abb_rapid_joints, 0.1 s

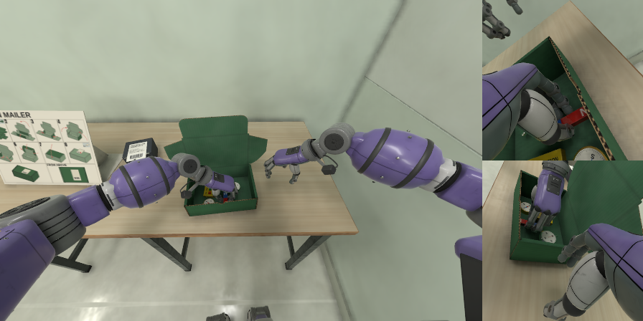R joints 52 63 -57 110 82 -53 -23, 407 -193 124, 0 0 -100, 52 86 0, 64, tips 15 7 125, 24 86 126, 6 86 125, -10 40 66. L joints 62 30 -79 84 87 -51 -49, 409 5 21, 0 0 -100, 2 100 0, 14, tips 15 -32 125, 24 -60 126, 6 -61 125, -10 -40 66. Torso joints 536. Base. Camera 87 -11 571, 68 -9 -73, -14 -99 0
T_ROB_R: MoveAbsJ [51.8,62.8,-56.6,109.5,82.2,-52.9,-22.6], vmax, fine, tool0;
T_ROB_R: g_MoveTo 64.3;
T_ROB_R: Set_thumb [15.1,7.0,124.6];
T_ROB_R: Set_index [23.6,86.2,125.8];
T_ROB_R: Set_middle [6.0,86.4,125.3];
T_ROB_R: Set_ring [-9.7,40.4,65.9];
T_ROB_L: MoveAbsJ [61.8,29.8,-78.9,84.1,87.0,-51.1,-49.0], vmax, fine, tool0;
T_ROB_L: g_MoveTo 13.5;
T_ROB_L: Set_thumb [15.0,-31.8,124.7];
T_ROB_L: Set_index [24.0,-59.7,125.7];
T_ROB_L: Set_middle [6.3,-60.9,125.3];
T_ROB_L: Set_ring [-10.0,-40.3,66.0];
Set_torso [535.7];
Set_base [0.0,0.0,0.0];

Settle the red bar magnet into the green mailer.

T_ROB_R: g_MoveTo 64.4;
T_ROB_R: Set_thumb [15.0,6.6,124.2];
T_ROB_R: Set_index [23.6,86.4,125.8];
T_ROB_R: Set_middle [6.0,86.3,125.3];
T_ROB_R: Set_ring [-9.7,40.4,66.0];
T_ROB_L: g_MoveTo 0.0;
T_ROB_L: Set_thumb [17.0,-48.8,119.7];
T_ROB_L: Set_index [22.9,-54.7,123.6];
T_ROB_L: Set_middle [6.3,-54.9,122.8];
T_ROB_L: Set_ring [-10.0,-40.3,63.5];
Set_base [-0.1,0.0,0.0];
